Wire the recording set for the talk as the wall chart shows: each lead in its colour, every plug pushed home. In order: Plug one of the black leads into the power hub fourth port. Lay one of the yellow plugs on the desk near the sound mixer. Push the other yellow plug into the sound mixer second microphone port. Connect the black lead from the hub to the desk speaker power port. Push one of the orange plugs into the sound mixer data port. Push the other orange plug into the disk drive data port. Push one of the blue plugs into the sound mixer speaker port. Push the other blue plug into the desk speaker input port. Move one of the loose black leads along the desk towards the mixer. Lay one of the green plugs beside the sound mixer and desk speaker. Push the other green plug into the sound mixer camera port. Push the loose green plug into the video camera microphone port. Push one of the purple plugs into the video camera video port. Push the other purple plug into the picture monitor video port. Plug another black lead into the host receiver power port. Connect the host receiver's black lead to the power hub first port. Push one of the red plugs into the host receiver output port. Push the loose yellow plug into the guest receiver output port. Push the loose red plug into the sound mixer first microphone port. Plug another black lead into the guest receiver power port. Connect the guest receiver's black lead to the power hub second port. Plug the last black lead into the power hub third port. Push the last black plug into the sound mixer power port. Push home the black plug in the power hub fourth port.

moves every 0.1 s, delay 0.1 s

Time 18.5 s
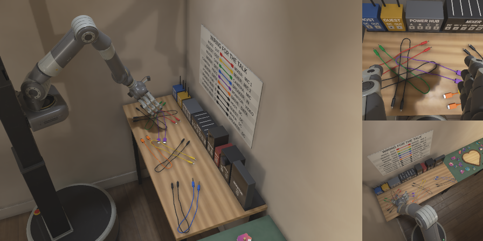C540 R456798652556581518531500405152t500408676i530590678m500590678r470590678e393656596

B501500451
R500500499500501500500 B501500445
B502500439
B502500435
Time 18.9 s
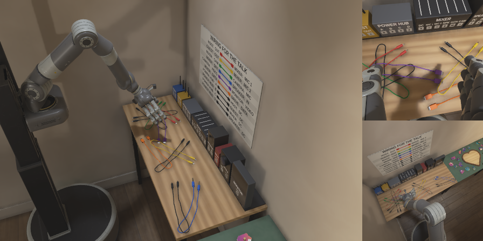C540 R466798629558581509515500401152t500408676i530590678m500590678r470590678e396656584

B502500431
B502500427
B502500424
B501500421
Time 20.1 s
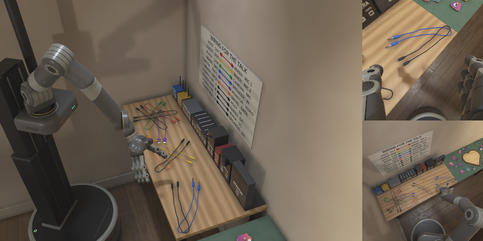C540 R465798515550581469447500415152t500408676i530590678m500590678r470590678e382656527

B502500430
B502500434
B501500439
R501500501 B501500444
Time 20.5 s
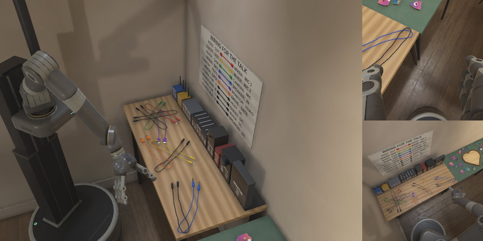C540 R446798480541581458428500431152t500408676i530590678m500590678r470590678e367656510

B502500450
B502500456
B501500463
B500500469
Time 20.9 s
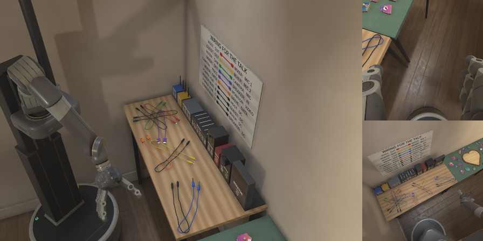C540 R433798463535581453419500441152t500408676i530590678m500590678r470590678e360656505

R500499501 B500500476
B501500484
R501500501500499500500 B501500492
B503500497
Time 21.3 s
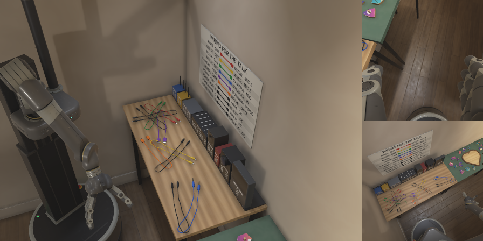C540 R424798454531581450415500447152t500408676i530590678m500590678r470590678e354656501

B514500500
B529500501
B543500500
B551500500
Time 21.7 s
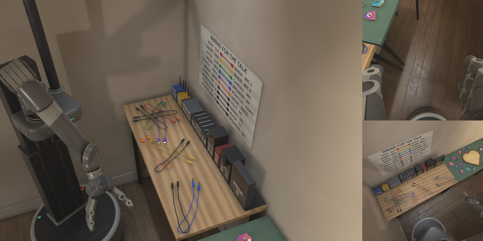C540 R428797450532581450415500447152t500408676i530590678m500590678r470590678e359656497

B553500500
B549500500
B539500500
B525500500
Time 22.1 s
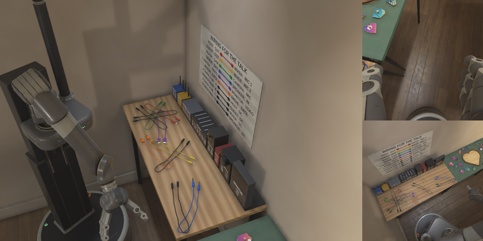C540 R445798434531581450415500447152t500408676i530590678m500590678r470590678e376656482

B511500501
R498498502 B502500506
B499500514
B500500523
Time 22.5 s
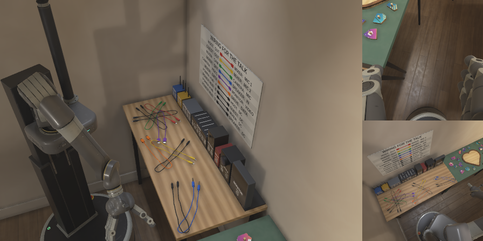C540 R451797431532581451416500446152t500408676i530590678m500590678r470590678e382656478

R502501501 B502500532
B502500540
B502500547
B502500554
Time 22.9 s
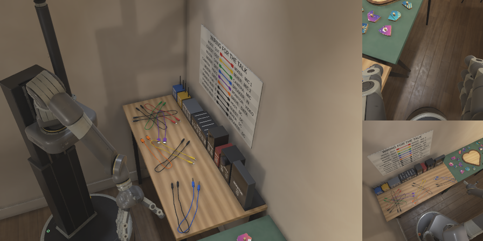C540 R464798443537581454422500437152t500408676i530590678m500590678r470590678e391656483

B503500561
R501500501 B503500566
B503500570
B503500574
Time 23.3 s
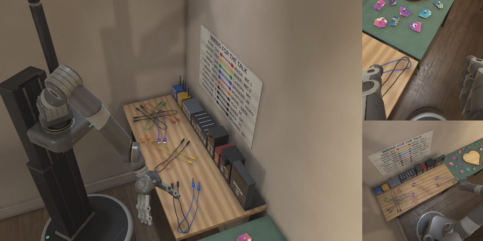C540 R482798465544581461433500425152t500408676i530590678m500590678r470590678e402656490

B504500578
B504500579
B504500580
B504500579
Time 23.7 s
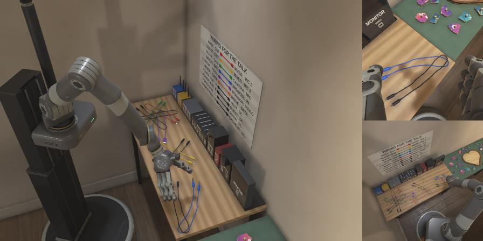C540 R500798500552581472453500412152t500408676i530590678m500590678r470590678e416656505

B504500578
B503500576
B503500573
B503500569
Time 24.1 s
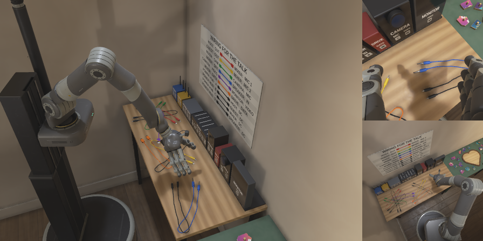C540 R509798538557581486475500403152t500408676i530590678m500590678r470590678e427656524

B503500564
B503500558
R500499499 B503500551
B502500543
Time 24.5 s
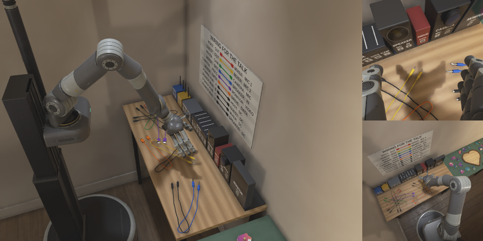C540 R510798571559581497495500400152t500408676i530590678m500590678r470590678e432656541

R500500499 B502500536
B501500528
R500500499 B501500519
B501500509
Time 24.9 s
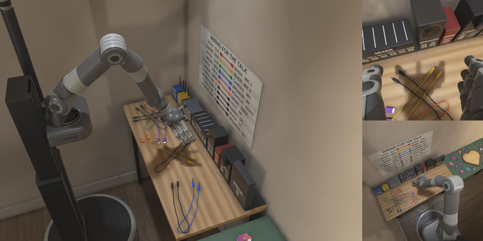C540 R507798591558581504507500400152t500408676i530590678m500590678r470590678e433656552

R501500498
R501500499
hold
hold
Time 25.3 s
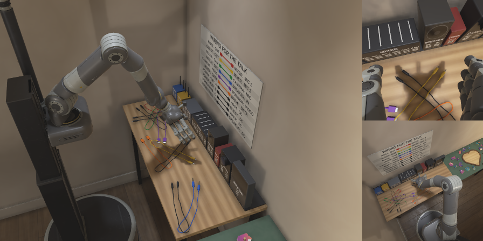C540 R507798592558581505508500400152t500408676i530590678m500590678r470590678e433656552

R500500500i500502499r500502499
Ri500511495r500511495
Ri500517491r500517491
Ri500523487r500523487
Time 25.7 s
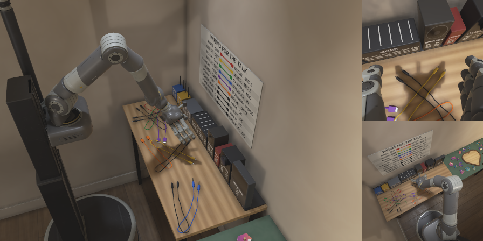C540 R507798592558581505508500400152t500408676i530593677m500590678r470593677e433656552

Ri500521487r500521487
Ri500518487r500518487
hold
hold
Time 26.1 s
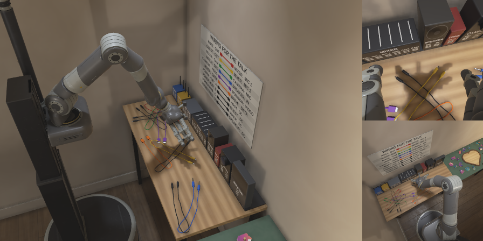C540 R507798592558581505508500400152t500407676i530620661m500590678r470620661e433656552

Ri500503497r500503497
R499502501500498500500t500509500i500502498m500492500r500502498
R497506502499495499500t500512500m500488500r500502498
R494510504499492498500t500511500m500489500
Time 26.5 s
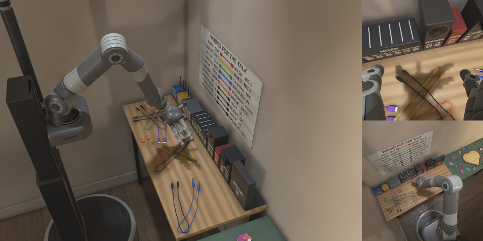C540 R506798592559581506511500401150t500412677i530622659m500585679r470622659e433656551

R493514505499488497500t500509499m500490499
R492517506499485496500t500507499m500489499
R490519507499484495500t500507499m500489499
R490521508499483495500t500506500m500488500
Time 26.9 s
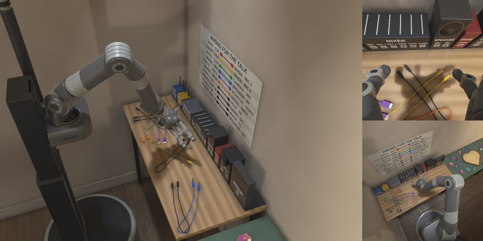C540 R503805595560578516530496405123t500424676i530622660m500570678r470622660e438662545

R490522508500482495500t500507500m500487500
R490523508501481495500t500508500m500487500
R490524508501482495500t500509500m500487500
R491525508501482495500t500509500m500487497
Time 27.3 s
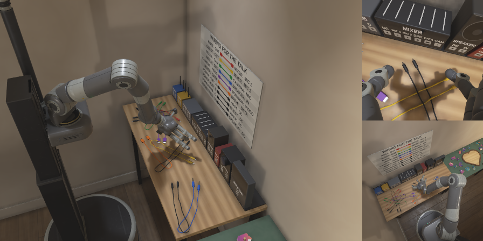C540 R499815599560574532554492416100t500431676i530622660m500555678r470622660e444675533

R493526509501483495500t500509500m500488492
R494525508501484496500t500509500m500487485
R495524508501485496500t500510500m500488486
R498523508501489497500t500510500m500489491
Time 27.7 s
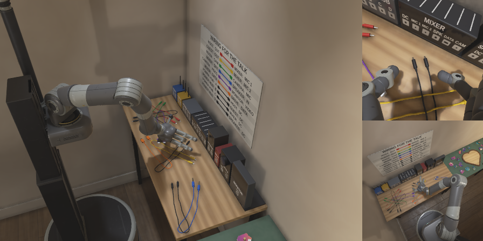C540 R495827604554569548575487435069t500443676i530622660m500535664r470622660e448694522

R500522507501493499500t500510498m500490496
R501516505t500511491m500490499
R500507502501499500500t500512487m500487500
Rt500512484m500495500
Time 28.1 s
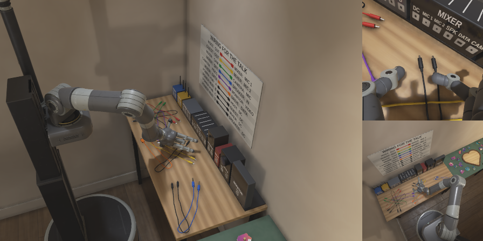C540 R495834606551568552579487439047t500455671i530622660m500525660r470622660e450702520

Rt500512489m500495500
Rt500509494m500497500
Rt500507499
Rt500505501
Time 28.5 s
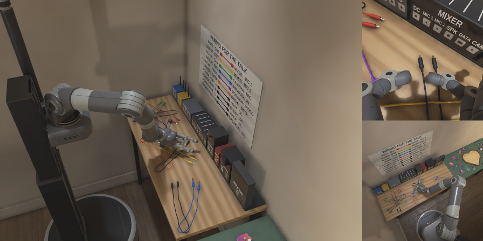C540 R495834606551568553579487439026t500469657i530622660m500518660r470622660e450702519

Rt500507501
Rt500506500
Rt500506500
Rt500505500
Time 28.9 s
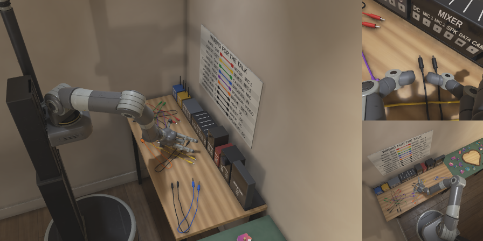C540 R495834606551568553579487439019t500475658i530622660m500517660r470622660e450702519

R502501502t500505500
R507506508499499499500t500501499m500497499
R512512513499498499500t500504497i500499500m500492496r500499500
R512516513500498500500t500501499i500503497m500498499r500503497
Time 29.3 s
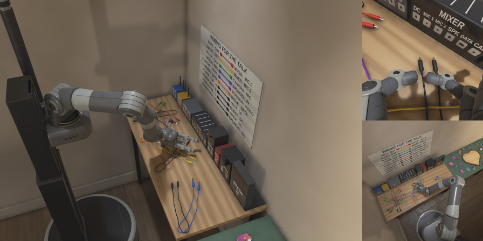C540 R497836609551568553579486441013t500479658i530622660m500515660r470622660e451704521

R508516509t500502500i500505496m500503501r500505496
R504513504i500505496r500503497
R501510502i500504496m500503501r500505496
R500506500r500502498
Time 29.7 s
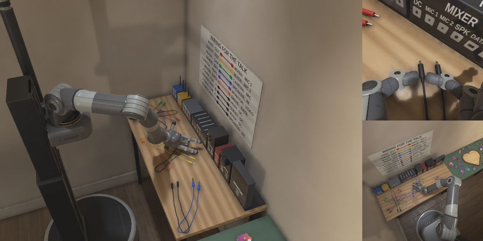C540 R501842612550568554580487442012t500481658i530624658m500516660r470622659e453711524

R499503500i500502498
R500502499i500503497r500501499
Rt500499501
Rt500504501m500495500
hold
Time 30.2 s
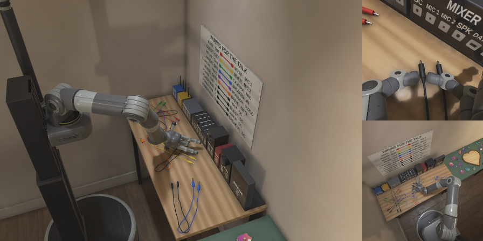C540 R501843612550567554580487442011t500482657i530621660m500516660r470625657e454712524

Rm500495500
Rt500500501m500499500
Rt500504497i500502498m500490494r500496503
Rt500511493i500498501m500481487r500493506
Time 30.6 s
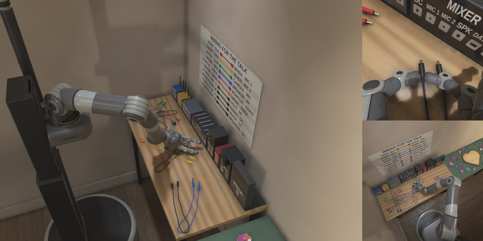C540 R501843612550567554580487442005t500484658i530620661m500513660r470624657e453712524

Rt500515490i500495504m500475483r500493506
Ri500494505r500492506
Rt500517489i500495503m500475483r500492506
Ri500496502r500492506
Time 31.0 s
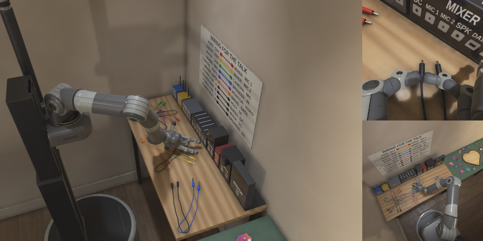C540 R501843612551567553580486442004t500484658i530612668m500512660r470620661e454712525

Ri500497502r500492506
R499499501i500492505
R498489504
R497478509i500495503r500492506
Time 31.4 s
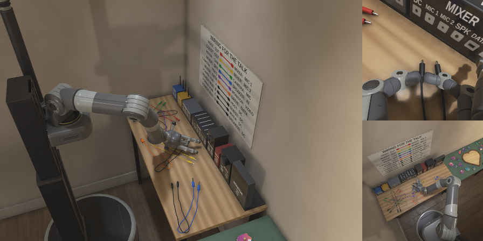C540 R501842612551568553580486442004t500485658i530606671m500512660r470616664e454711525

R497475514500503500500t500515490i500497502m500477485r500492505
R496479518499507499500t500513491i500497501m500480488r500492505
R495485521499509498500t500511492i500498501m500483490r500492505
R495488522498510498500t500513491m500480488r500492505
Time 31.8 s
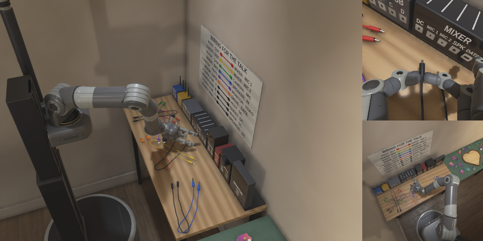C540 R499832619555567549576485436004t500485658i530600674m500512660r470606670e454702532

R496491522498511498500t500515490i500498501m500478486r500491504
R496493523498512498500t500516489i500498501m500476484r500494503
R496495524498513498500t500517488m500475483r500495502
R496496524497513498500i500499500
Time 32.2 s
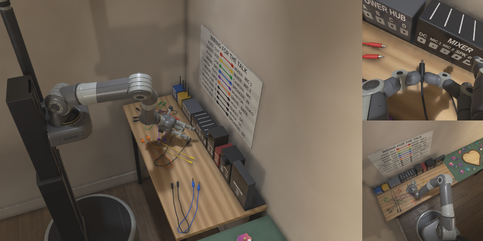C540 R497828630565567536561481423004t500485658i530599675m500512660r470596675e457699551

R497498525497513498500i500499500
R498500526497513498500
R499502528497514498500i500497501
R500504529496515498500
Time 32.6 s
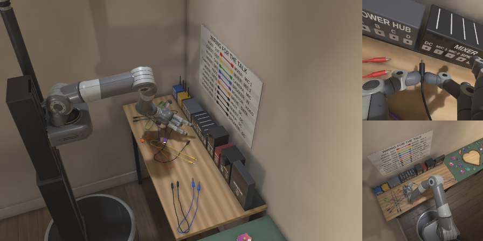C540 R497828639572566522547478415004t500485658i530598675m500512660r470595676e457701565

R503507530496515498500
R506510529497513499500
R509513522498509499500
R511512515e498521515
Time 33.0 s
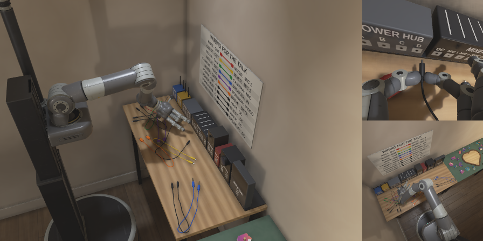C540 R499831651575566504529473408004t500485658i530595676m500512660r470595676e454708584

R507507507e500512504
R503502501500500500500
R500500500t500515489i500499501m500477485r500499501
Rt500512492i500496502m500482490r500496502
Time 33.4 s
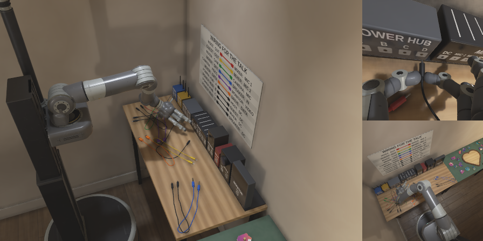C540 R501834654576565502527472408004t500485658i530595676m500512660r470595676e454714589

Rt500509494i500495502m500487493r500495502
Rt500508495i500497501m500488494r500498501
Ri500500499r500501499
Ri500502499r500502499
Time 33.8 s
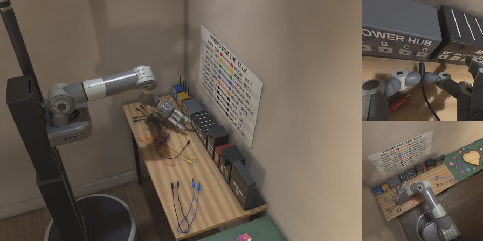C540 R501834654576565502527472408004t500485658i530591678m500512661r470591678e454714589

hold
hold
R503500500500499501500
R507501500500498501500i500501500r500502499
R508501500500498501500
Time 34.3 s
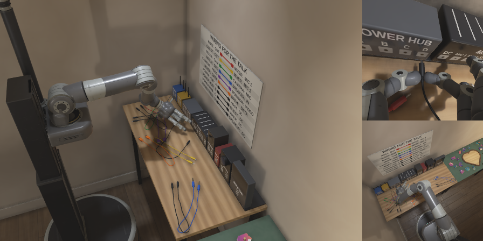C540 R501834654575566503528472408004t500485658i530593677m500512661r470593677e454714588

R506501501
R506499502
R506500503
R504500502
